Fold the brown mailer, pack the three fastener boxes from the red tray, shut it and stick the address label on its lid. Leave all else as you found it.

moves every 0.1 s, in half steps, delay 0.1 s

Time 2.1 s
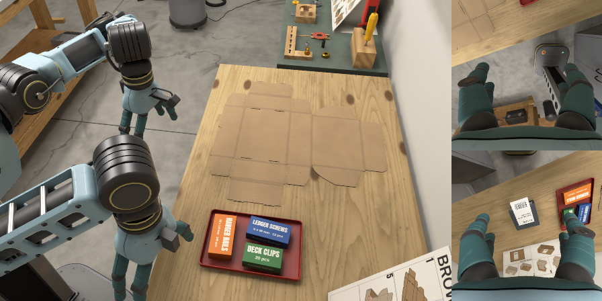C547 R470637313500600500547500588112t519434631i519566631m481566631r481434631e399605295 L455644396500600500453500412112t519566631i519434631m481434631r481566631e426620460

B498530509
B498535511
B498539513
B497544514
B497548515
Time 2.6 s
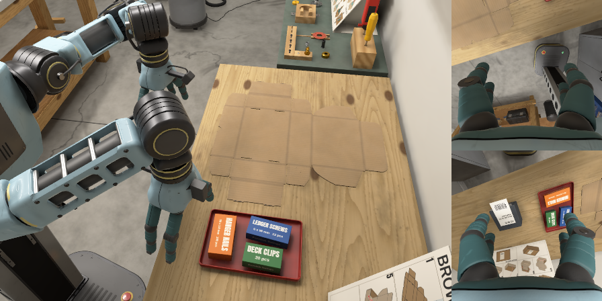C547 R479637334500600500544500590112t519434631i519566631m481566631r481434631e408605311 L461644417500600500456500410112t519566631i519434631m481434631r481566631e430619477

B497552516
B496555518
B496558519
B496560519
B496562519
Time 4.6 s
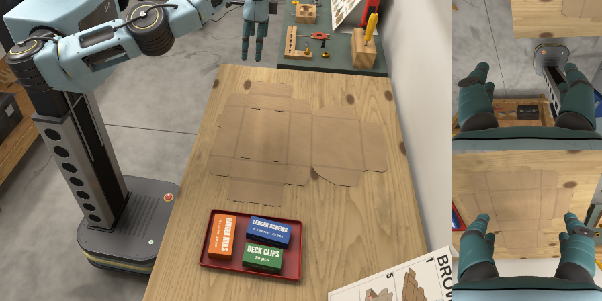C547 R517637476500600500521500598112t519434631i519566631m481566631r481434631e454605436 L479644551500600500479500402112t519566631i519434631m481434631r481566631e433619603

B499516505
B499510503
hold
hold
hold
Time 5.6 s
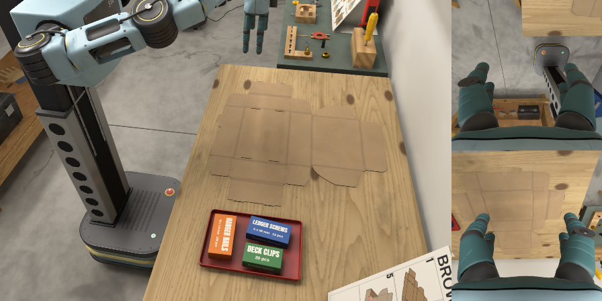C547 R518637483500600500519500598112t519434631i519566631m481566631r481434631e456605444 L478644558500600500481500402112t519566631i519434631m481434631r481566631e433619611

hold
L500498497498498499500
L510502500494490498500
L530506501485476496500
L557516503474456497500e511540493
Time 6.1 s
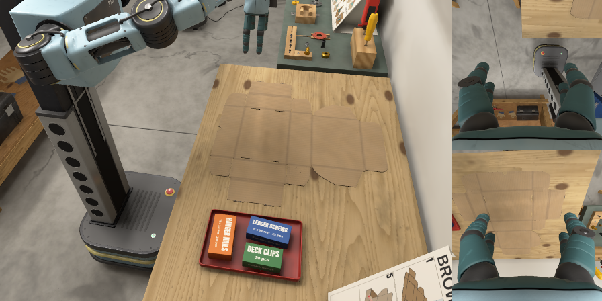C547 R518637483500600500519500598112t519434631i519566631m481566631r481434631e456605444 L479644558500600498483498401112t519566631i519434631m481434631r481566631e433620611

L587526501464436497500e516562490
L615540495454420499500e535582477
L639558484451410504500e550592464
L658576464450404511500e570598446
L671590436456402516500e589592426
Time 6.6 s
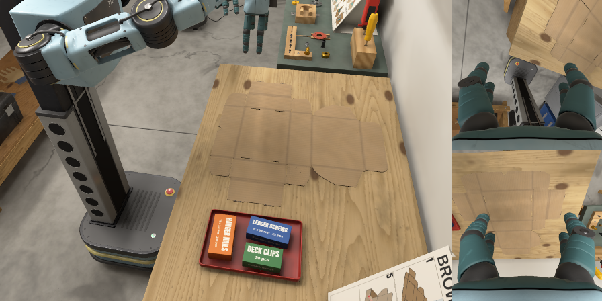C547 R518637483500600500519500598112t519434631i519566631m481566631r481434631e456605444 L500651557507596472531471410112t519566631i519434631m481434631r481566631e437632608

L678598402464406519500e607572407
L676596370478414518500e618546390
L665584348491422514500e621518377
L652564340506432505500e616488370
L635538347516440493500e605464371
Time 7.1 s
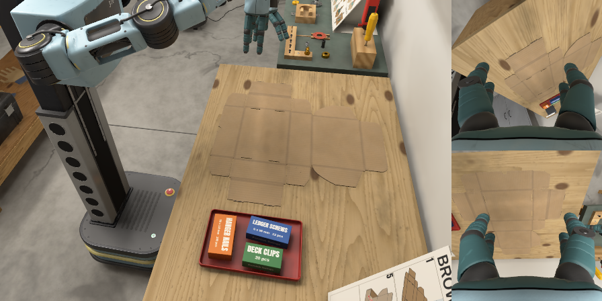C547 R518637483500600500519500598112t519434631i519566631m481566631r481434631e456605444 L536671536514590460581466452112t519566631i519434631m481434631r481566631e459645589

L620510366524446483500e586446379
L604486391526454475500e570438389
L589468420525462469500e553438406
L570462443521470471500e535448425
L548466467516480477500e522460448
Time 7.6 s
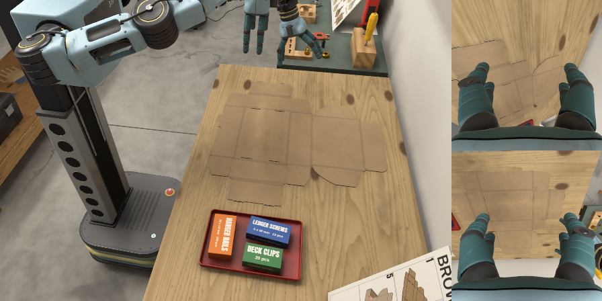C547 R518637483500600500519500598112t519434631i519566631m481566631r481434631e456605444 L560672512534592482589463475112t519566631i519434631m481434631r481566631e477636565

L526476480510488485500
hold
hold
hold
hold
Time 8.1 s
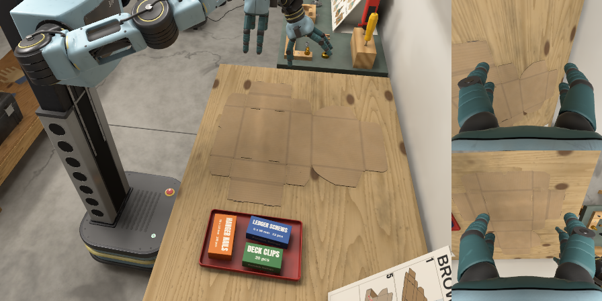C547 R518637483500600500519500598112t519434631i519566631m481566631r481434631e456605444 L565669510542590490588457479112t519566631i519434631m481434631r481566631e479630559

hold
hold
L494496498
hold
hold
L496498499
L496498499
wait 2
R508516455494478495500t500508500i500492500m500492500r500508500 L503528497t500492500i500508500m500508500r500492500
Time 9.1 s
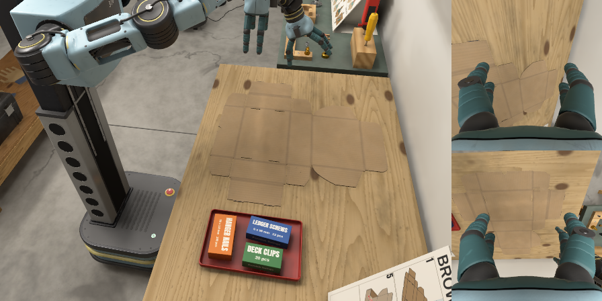C547 R518637483500600500519500598112t519434631i519566631m481566631r481434631e456605444 L565668509542590490588457479112t519566631i519434631m481434631r481566631e479631559

R521536414489456491500t500512500i500488500m500488500r500512500e518524421 L508556496t500488500i500512500m500512500r500488500
R533552377483440489500t500511500i500489500m500489500r500511500 L514582496t500489500i500512500m500511500r500488500
R536558364480434489500t500511499i500489499m500489499r500510499 L514584493t500489500i500511500m500511500r500489500
R536560364480430489500t500511500i500489500m500489500r500511500 L508560496t500489500i500511500m500511500r500489500
R535558366480430489500t500511500i500489500m500489500r500511500 L503532500t500489500i500511500m500511500r500489500
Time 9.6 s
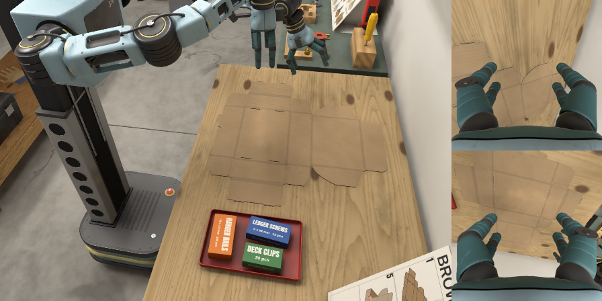C547 R524643467506600493492508599089t519448631i519553631m481553631r481447631e458609429 L567679509542590490588457479089t519552631i519447631m481447631r481553631e479634556

R536558367482430488500t500505500i500495500m500495500r500510500 Lt500499500i500505500m500505500r500495500
R536556364482432488500t500504500i500496500m500496500r500504500 Lt500492500i500513500m500513500r500487500
R538556365480432486500i500496500m500496500r500504500 Lt500496500i500504500m500504500r500496500
R536558364480432486500t500506500i500491500m500491500r500508500 Lm500503500
R538556365480430486500t500501500i500497500m500497500r500502500 L496498499
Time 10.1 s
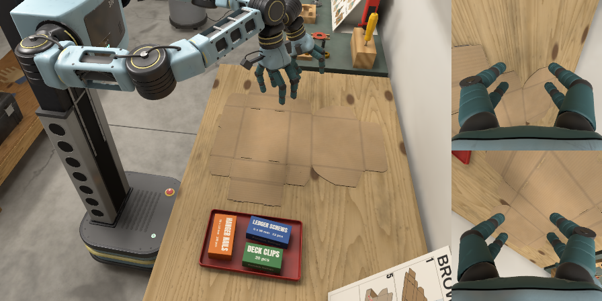C547 R532655440520597487447522582068t519459631i519543631m481543631r481458631e456616409 L568683509542590490588457479063t519540631i519461632m481461632r481539632e479636555

R538558365480430486500t500506499i500491499m500491499r500509499
R539556364480430486500t500498500i500502500m500502500r500498500
R538558365480432486500t500498500
R537562373482436488500i500504500m500504500
R535568387485444487500
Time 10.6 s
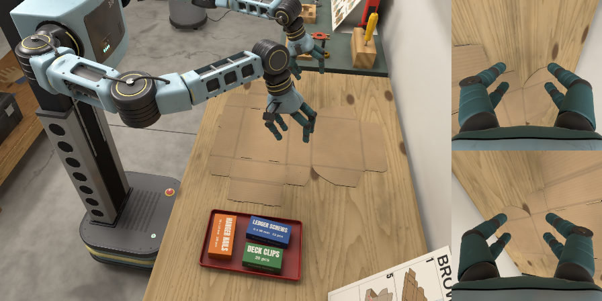C547 R541667413535593488418537544061t519461631i519538631m481538631r481463631e449622394 L567683509542590490588457479064t519540631i519460631m481461632r481540631e479636555

R532576420489460491500
R527578455
R517560483
R508532496498498496500
hold
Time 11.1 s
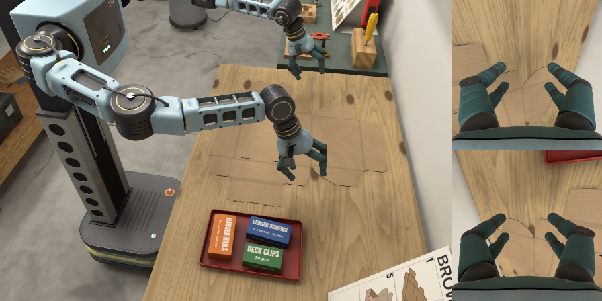C547 R548682397542590492411543518064t519460631i519540631m481540631r481461631e448628393 L567683509542590490588457479064t519540631i519460631m481461632r481540631e479636555

hold
hold
hold
hold
hold
R495496503 L497498503
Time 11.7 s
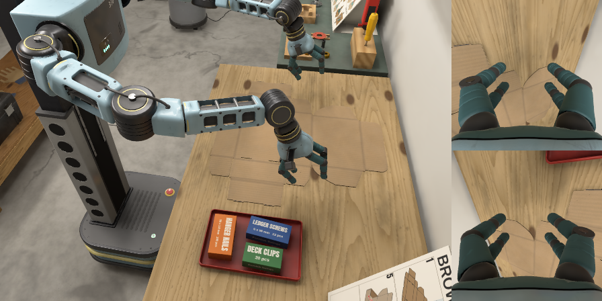C547 R549684397543590491412544518064t519460631i519540631m481540631r481461631e448629393 L567683509542590490588457479064t519540631i519460631m481461632r481540631e479636555

hold
hold
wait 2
R496504502 L497504500
R496516502e504520508 L497516500e502516494
R497532500e504536508 L497534500e502534494
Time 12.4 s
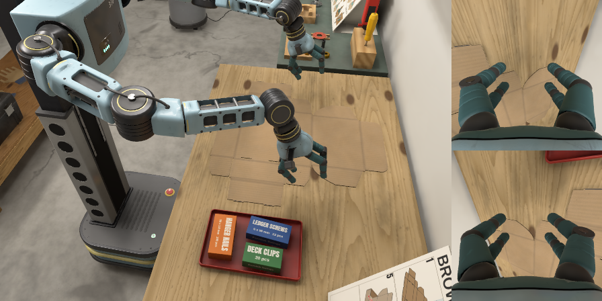C547 R549683397543590491412544518064t519460631i519540631m481540631r481461631e448629393 L568683509542590490588457479064t519540631i519460631m481461632r481540631e479636556

R497544500e505548507 L497544500e501546496
R497540500e505544507 L499540502e501544496
R497526500 L497526500
hold
hold
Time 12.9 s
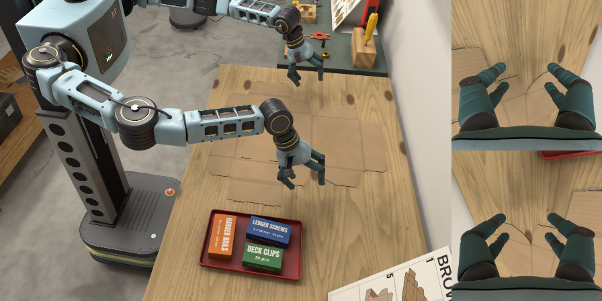C547 R549691397543590491412544518064t519460631i519540631m481540631r481461631e448636393 L568691509542590490588457479064t519540631i519460631m481461632r481540631e479643556

hold
hold
hold
R494520501 L499522502
R493542502 L499542502
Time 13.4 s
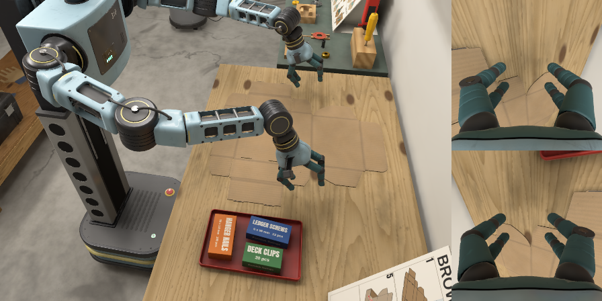C547 R549691397543590491412544518064t519460631i519540631m481540631r481461631e448637393 L568691509542590490588457479064t519540631i519460631m481461632r481540631e479643555

R492556504500502500500 L496556502
R489556507 L494554498
R486542511 L487542497
R482528516 L481530492
R484512513 L481514492498502499500
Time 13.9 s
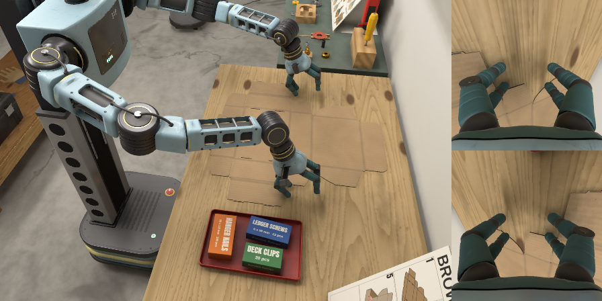C547 R547701398543590491412544519063t519460631i519539631m481539631r481461631e448641394 L567701508542590490588457479063t519540631i519461631m481461631r481540631e478647554

Li500498500m500498500
Ri500503500m500503500 Li500496500m500495500
Ri500504500m500505500 L498508499500500500500i500494500m500493500
Ri500506501 Li500493500m500492500
Rm500507501 Li500492500m500491500
Ri500507501 Li500491500m500490500 B496500500
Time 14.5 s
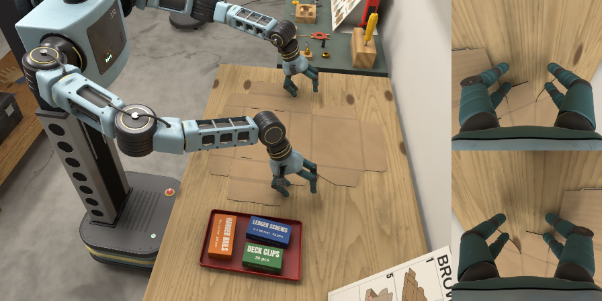C547 R546702399543590491412544518060t519460631i519536631m481536631r481461631e447641393 L565702508542590490587456478059t519540631i519464631m481465631r481540631e478648555

Ri500508500m500508500 Li500491500m500489500 B483500500
Ri500509500m500509500 Li500489501m500488500 B467500500
Ri500512500m500512500 Li500487501m500486500 B456500500
Ri500514500m500514500 Li500485501m500484501 B453500501
Ri500512500m500512500 Li500486500m500485500 B458500501
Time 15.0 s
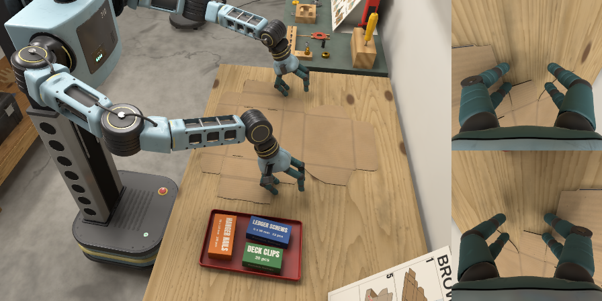C547 R535702402543590491412544519060t519460631i519536631m481536631r481461631e435641394 L554702510542590490587457478059t519540631i519465631m481464630r481540631e466648558

Ri500509500 Li500488500 B471500500
Li500490499
R508512499m500505500
Ri500505500m500504500 Lm500492500
Ri500502500m500502501 Li500494500
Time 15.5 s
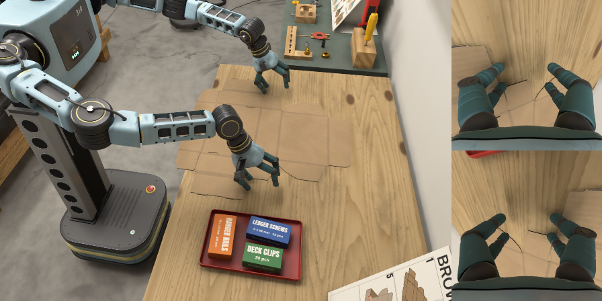C547 R521701405543590491412544518068t519460631i519545631m481545631r481461631e424641398 L541701513542590490587456478067t519540631i519456631m481456631r481540631e454648559

Ri500500501m500499501 Li500496500m500497500
Ri500499501m500498501 Li500497501m500498501
Ri500499501m500498501 Li500498501m500498501
Ri500498501m500497501 Lm500499501
Ri500497501m500496501 Li500499500m500499501
Rm500496501 Li500499500m500500501
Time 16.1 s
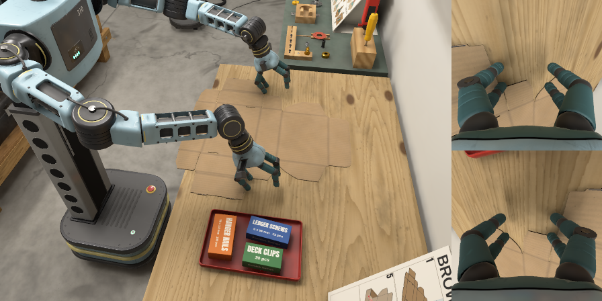C547 R521701405542590491411543518068t519460631i519544631m481544631r481461631e424641398 L541701513541590490588457478067t519540631i519457631m481456631r481540631e454648559

Ri500496500m500497500 Li500499500m500501501
Ri500496500m500497500 Li500501500
Ri500496501 Lm500502501
R496502505500500500500i500497501m500499500 L496504505500500500500m500503501
R476504519 L478506521i500502501
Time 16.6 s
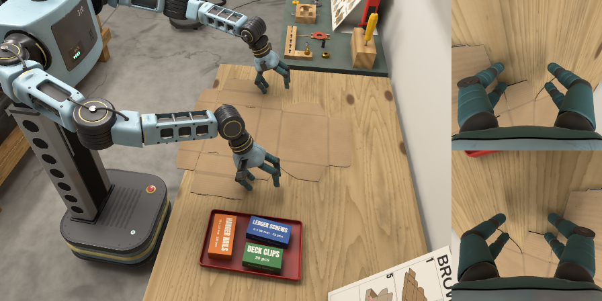C547 R522701405542590491412543518063t519460631i519540631m481539631r481461631e424641398 L541701513541591489588458478066t519540631i519457631m481457631r481540631e454648559

R455504536 L457506537500500497500m500503501
R435506548500500497500m500502500 L438508550
R425504550i500504500m500505500 L429508553499500494500i500497500m500498500
R429506543i500506500m500506500 L432508542
R438506532i500506500m500507500 L439508530i500494500m500495500
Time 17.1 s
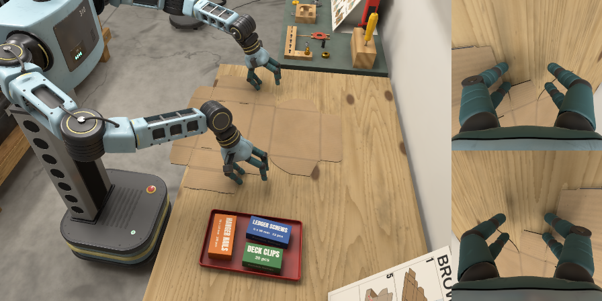C547 R512702411543590490412544518059t519460631i519535631m481536631r481461631e418641390 L532701519542590489587456478060t519540631i519464632m481465632r481540631e450650573

R444506521i500507500m500507500 L444508519i500493500m500494500
R451502512502498501500m500508500 L450502514i500492499m500492499
R469490506501494498500i500508500m500509500 L467480506i500491499m500491499
R489478501501486498500i500509500 L474464494501500506500t500507500i500483499m500483499r500507500
R502476501502472494500i500508499m500507500 L459460464504498514500t500518499i500475498m500474498r500517499
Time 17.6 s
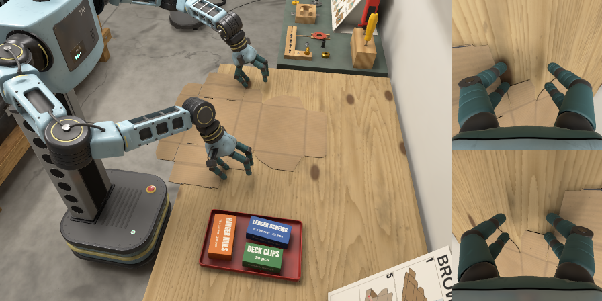C547 R503701415543590492412544517063t519460631i519540631m481540631r481461631e412641384 L522700523543590489587456478065t519540631i519459631m481459631r481540631e445650583

R506478502505458491500i500501500m500502500 L434474436505496525500t500516500i500485500m500483500r500516500
R505486504506446489500i500497500m500497500 L412490415507496532500i500493500m500493500
R505490504507442488500i500496500m500496500 L398502407508496535500t500503500i500500501
R503494505506440487500m500496500 L393508403508496538500
R505496507506438487500i500498500 L392510401508494538500
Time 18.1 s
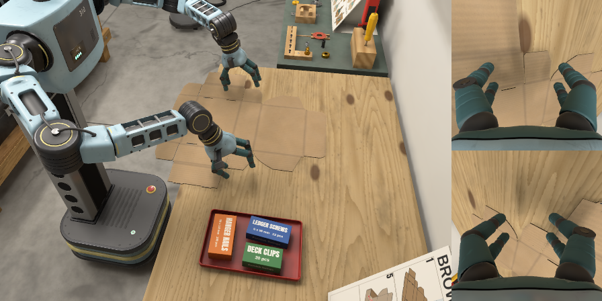C547 R505698416548587509413549491065t519460631i519541631m481542631r481461631e408641380 L508697509526596494594473479099t519557631i519442631m481442631r481557631e449649577

R505496509507438485500 L392510401510494539500
R505496509507438485500 L400514408509496536500
R504496508507438485500 L420526430507496529500
R505496509506438487500 L445536453505498519500
R505496509506438487500 L469544478
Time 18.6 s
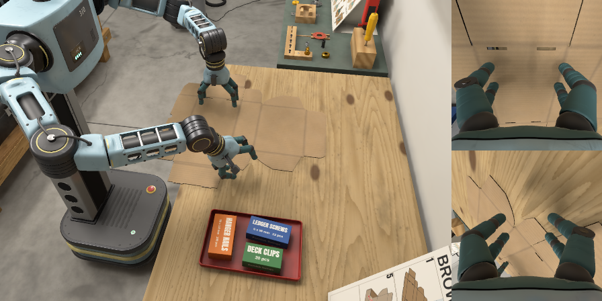C547 R506697418547582534430558458064t519460631i519540631m481540631r481461631e406643379 L488701491503600500598497482099t519557631i519442631m481442631r481557631e453652561

R506496512506438487500 L486542491499500504500
R507496511507438485500
R507500511507440488500 L499516502
R508508509506450489500 Lm500501501
R506514508504462493500 Lr500499500
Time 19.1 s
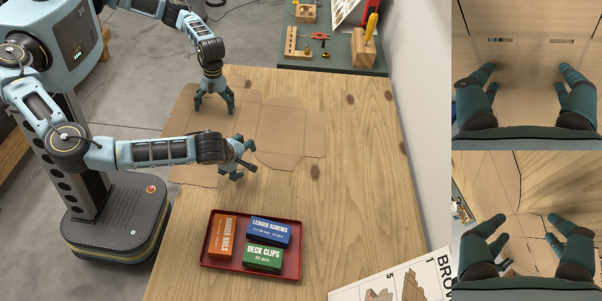C547 R507696420534576556458565437064t519460631i519540631m481540631r481461631e411646385 L486705489500600500598500482099t519558631i519442631m481442631r481558631e452654558

hold
R500506503 Lr500499500
Li500501501
Lm500502501
R500500500500500500500 Li500501500
Lr500499500
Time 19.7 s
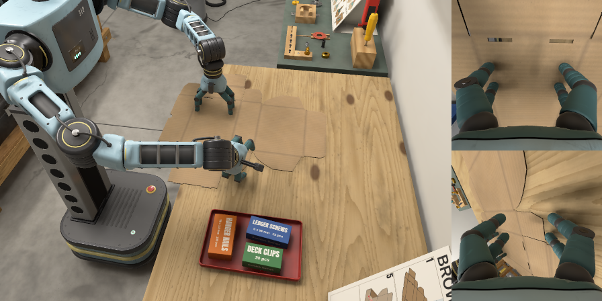C547 R507698421528574561468567433064t519460631i519540631m481540631r481461631e416648390 L486705489500600500598500482099t519558631i519442631m481442631r481558631e452654557

Li500502500m500503500
hold
L496514502499500492500t500499500
R500500500 L495510503497500482500m500503501
R498500499 L493508502494500469500i500502501
L492506504493500464500
R500500513 L493508502494500469500m500504502r500499501
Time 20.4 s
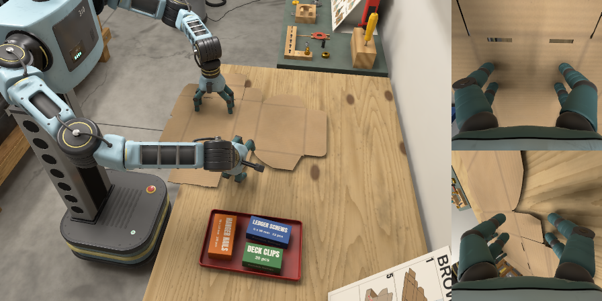C547 R507698421528574561468567433064t519460631i519540631m481540631r481461631e416648390 L486705489507600499598493482100t519557631i519442630m481441630r481557631e452655560

R506500531
R510496547 Li500502502m500504502
R513492554
R512478551 L502518501500500503500
R512462546 L504522501501500514500m500505501
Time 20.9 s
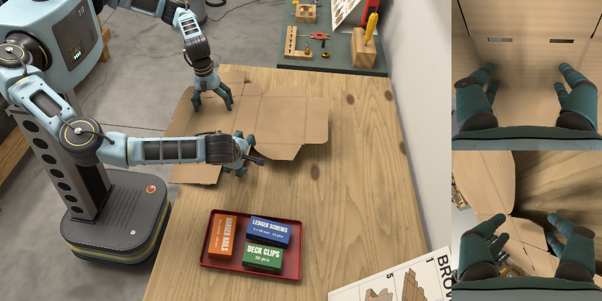C547 R508698427528574561468567433064t519460631i519540631m481540631r481461631e417648391 L485704489518598497597482482099t519557631i519442631m481442631r481558631e451655563

R512454549 L507526501504500524500i500502501
R511456556497500500500 L507526501506500528500r500498501
R512468564496500502500 L504524501505500522500
R514480568493500502500m500498500 Lr500497501
R513492573492500504500m500497500 L499518502500500503500i500502500m500504501r500497500
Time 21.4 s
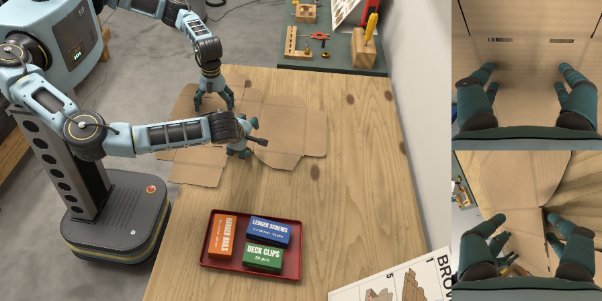C547 R511690437528575560468566432064t519460631i519540631m481542631r481461631e420645393 L486705489501600500598499482099t519557631i519442631m481443631r481558631e452654558

R513502573491500505500 Lt499499501
R513516570491502505500m500496500 Li500502500
R514528565488502506500
R513540557486500507500m500496500 L499518502500500500500r500497501
R512550551484500507500
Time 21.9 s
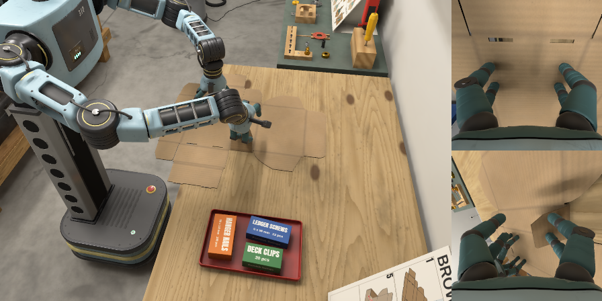C547 R513691451526580555466560428064t519460631i519540631m481541631r481461631e425643401 L486705489500600500598500482099t518558631i519443631m481443631r481557631e452654557

R508542538486500507500
R504526521 Lm500503501
R472502508498504499500 Lr500498501
R431482503507510495500m500501500
R391468504514514493500e421500366 Lt500499500
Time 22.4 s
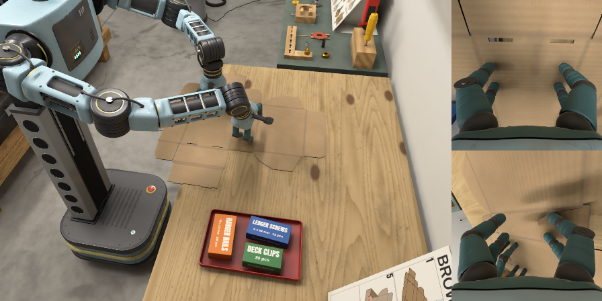C547 R514698458523585548463553424063t519460631i519540631m481537631r481461631e429644409 L486705489500600500598500482099t518558631i519443631m481443631r481557631e452654557

R367464508516514493500m500502501e407496367 L499518502
R355472516515514494500m500502501e405494386 Lt500499500m500503501
R352486526514512496500m500502500e411494409
R351498534510512498500 L503502503
R353504538508512499500 L508480499
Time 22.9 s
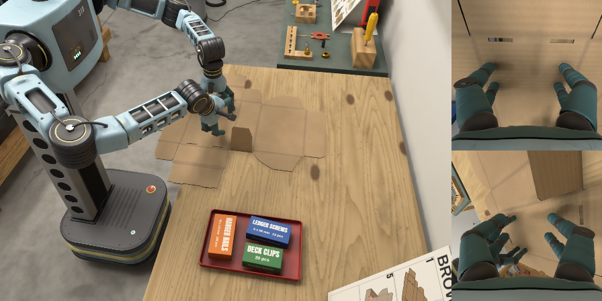C547 R490692460533579551459561432064t519460631i519540631m481540632r481461631e412643384 L486705489500600500598500482099t518558631i519443631m481443631r481557631e452654558

R353508538507512498500 L532470495
R352508539507512498500 L560470490i500501500m500501500r500500501
R349510539506512499500 L577484485i500499500m500498500r500502500
R351510541506512499500 L579500485t500501500m500498499r500502499
R370528536504510498500 L564518488
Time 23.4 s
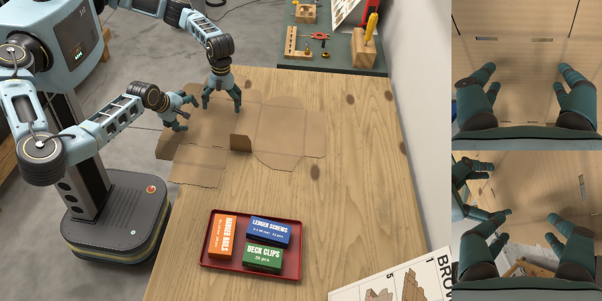C547 R461694467540576551455565439064t519460631i519540631m481540631r481461631e398644374 L494702488499600500598501482097t518557631i519444631m481445632r481556632e454651553

R401556530504508498500 L538536495
R435584522e477546509 L517538498m500499500
R463604517e486548514
R487608513e498546519 L502518504
R510600510e505542522
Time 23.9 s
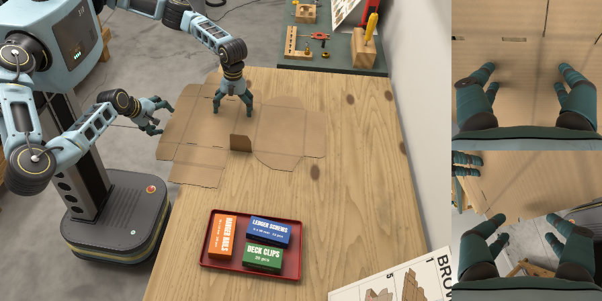C547 R442705472544574551452567443062t519460631i519539631m481540631r481461631e390653374 L502705486500600500598500482099t518557631i519443631m481443631r481557631e454649546

R526568506e515528520
R537532505e521512515
R536494503e522496508
R527464502499502502500e518484500 Lr500501500
R514442501t501502501e514474493
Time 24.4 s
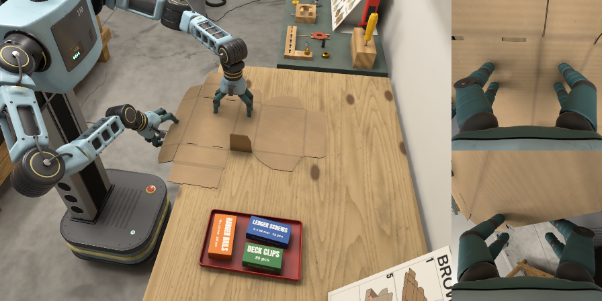C547 R445717473544574552453568443065t518458631i519539631m481540631r481461631e392658377 L502705486500600500598500482099t518557631i519442631m481442631r481557631e454650545

R504432501
R503426503
R504426501 Lr500502500
R513428500 Lt501502499
R521428499499500502500
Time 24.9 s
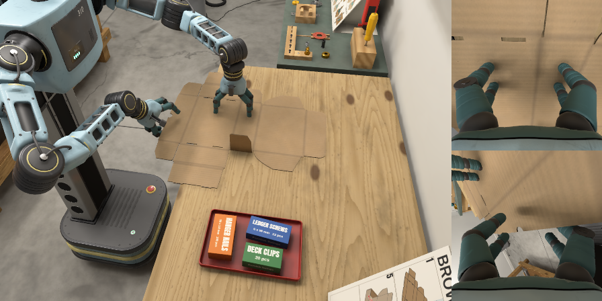C547 R447704473544574551452567444065t519460632i519541631m481540631r481461631e394652376 L502705486500600500598500482099t518557631i519442631m481442631r481557631e454649545

R534434497495500503500 Lm500501501
R545438495493498505500i500496500 Lt500501500i500502501
R553448492492498506500 Lm500502501r500502500
R561456488492498506500i500495500e540464512
R567468485491498505500i500494500
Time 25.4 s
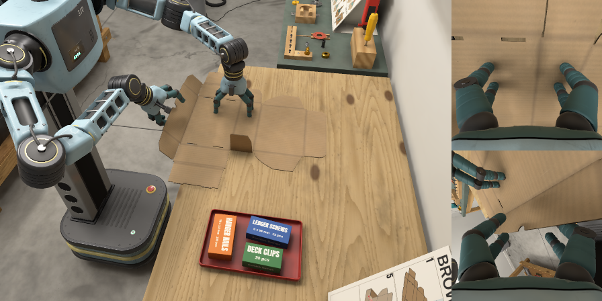C547 R453692472542576549450565442067t519460632i519543631m481540631r481461631e399647376 L502705486500600500598500482101t519559631i519442631m481442631r481557631e454649545

R571480483489498507500 Lt499499501r500502500
R572494481489500507500i500492500 Li500502500
R572508481489500507500i500491500
R557514484491500505500 Lt499498500
R537510489i500492500 Lt500496501i500505501m500505501r500494501
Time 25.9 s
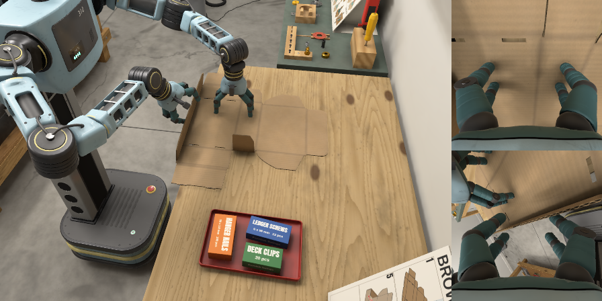C547 R466689469537581545446558439066t519460632i519542631m481540631r481461631e406642379 L502705486500600500599500483101t519559631i519443631m481443631r481559631e454650545

Ri500493500 Lt500492502i500511502m500511502r500488502
Lt500491502i500512502m500512502r500487502
Lt500492502i500510502m500510502r500489502
Lt500494501i500507502m500508502r500492502
Lt500496500i500504501m500505501r500495501
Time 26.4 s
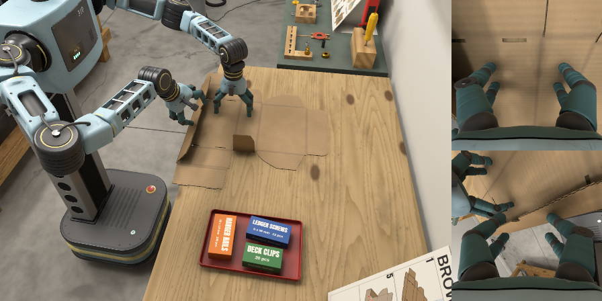C547 R470690468536583542445555437062t519460632i519538631m481540631r481461631e408642381 L502705486500600500598500483096t519557631i519445631m481444631r481556631e454650545

Ri500496500 Lt500498500i500503501m500504501r500497501
Li500502500m500502500r500499500
R497502497500500497500i500497500 Lt500500501i500501500
R467498481504504495500 Lm500501500
R436496461506510492500i500498500 Lt500501500r500500501
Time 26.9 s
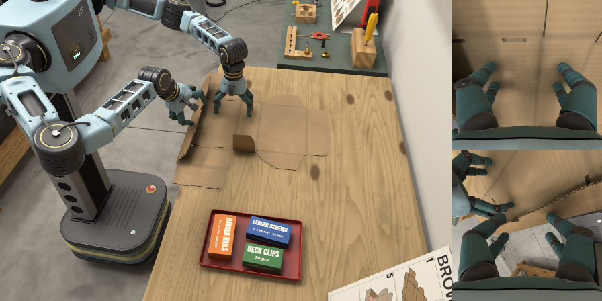C547 R469690467536583542446556437061t519460632i519537631m481540631r481461631e408642381 L502705486500600500598500483095t519555631i519444631m481444631r481555631e454650545

R416496442510512490500 Li500500501
R412498431510512490500i500502500
R420502421508508494500i500503500
R438506418505504494500i500503500 Lm500501501r500501500
R467504424i500503500
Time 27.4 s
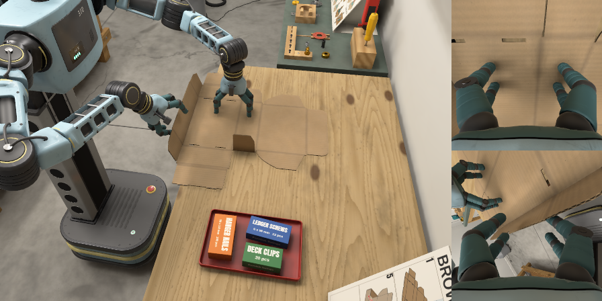C547 R454690454545578544445563445061t519460632i519537631m481540631r481461631e388640369 L502705486500600500598500483096t519556631i519444631m481443631r481555632e454650546

R499498438501500498500
R533492457502498501500
R554488475500494500500 L499518504
R567488490500488500500e543500507
R572488500500482500500
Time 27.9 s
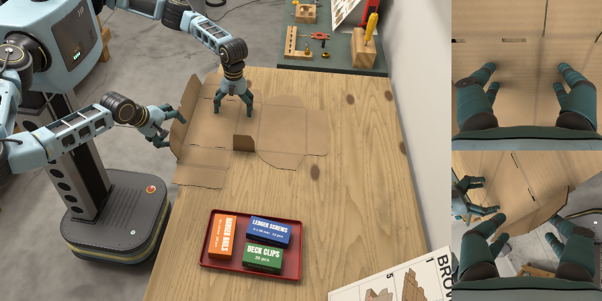C547 R457689444545577546446564445063t519460632i519540631m481540631r481461631e377636366 L502705486500600500598500483096t519556631i519444631m481444631r481556631e454649545

R574490504500478500500t500500499
R575492507500476500500
R573494515500474497500
R567494526500474497500
R547494544500472497500
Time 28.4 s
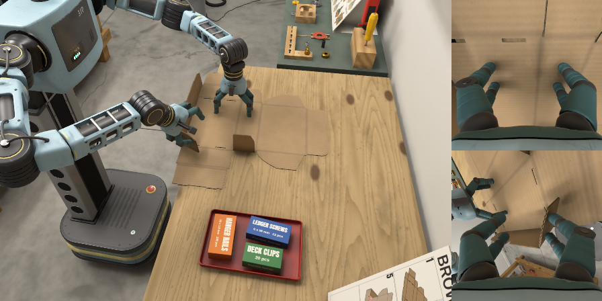C547 R471687445536577553456564437064t519461631i519541631m481541631r481461631e389638369 L502705486500600500598500483096t519556631i519444631m481444631r481556631e454649545

R524496559500472500500m500498500
R504500568500474500500m500496500
R492508571500476500500m500495500
R484516570501474498500m500495500
R480524566501472498500
